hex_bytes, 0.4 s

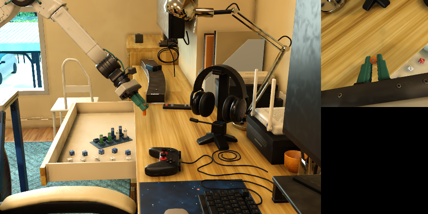R -65 459 1462, 66 68 -30, -42 0 -91, 13. Camera 651, 0 30 95, 100 0 0

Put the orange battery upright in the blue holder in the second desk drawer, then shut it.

4BF85E4B18108017DAFFF
